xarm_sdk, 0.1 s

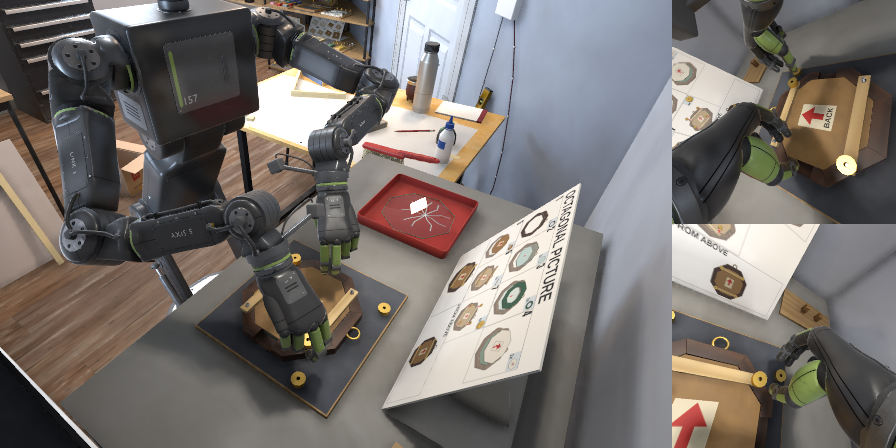R 607 -199 83, 0 -1 -100, 99 -14 0, 34, tips 15 22 125, 23 71 125, 6 71 125, -10 40 66, -22 40 59. L 509 -44 83, -1 0 -100, -79 62 1, 34, tips 15 -22 124, 23 -71 125, 6 -71 125, -10 -41 65, -21 -39 59. Base. Camera 879 -453 632, -50 59 -64, 74 67 4
right.set_servo_cartesian([607.0, -199.0, 82.8, -179.8, 0.5, 81.9])
right.set_gripper_position(299)
right.move_thumb(14.7, 22.5, 124.7)
right.move_index(23.3, 71.1, 125.0)
right.move_middle(6.1, 71.2, 125.3)
right.move_ring(-9.9, 40.4, 65.9)
right.move_little(-21.6, 39.5, 59.0)
left.set_servo_cartesian([509.4, -43.5, 83.1, 179.7, -0.3, -128.0])
left.set_gripper_position(299)
left.move_thumb(15.2, -22.3, 124.0)
left.move_index(23.5, -70.9, 125.3)
left.move_middle(6.3, -71.2, 124.7)
left.move_ring(-10.3, -40.8, 65.1)
left.move_little(-21.2, -38.8, 59.4)
base.move(0.0, 0.0, 0.0)

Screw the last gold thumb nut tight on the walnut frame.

right.set_servo_cartesian([614.1, -211.2, 84.1, -179.8, -0.3, 105.7])
right.set_gripper_position(300)
right.move_thumb(14.7, 22.4, 124.2)
right.move_ring(-9.9, 40.4, 65.5)
right.move_little(-21.8, 39.6, 59.1)
left.set_servo_cartesian([560.9, -32.3, 84.3, 179.7, 0.3, -110.1])
left.set_gripper_position(297)
left.move_thumb(15.4, -22.6, 124.0)
left.move_index(23.7, -71.2, 125.3)
left.move_middle(6.3, -71.3, 124.7)
left.move_ring(-10.3, -39.9, 65.8)
left.move_little(-21.1, -38.9, 58.9)
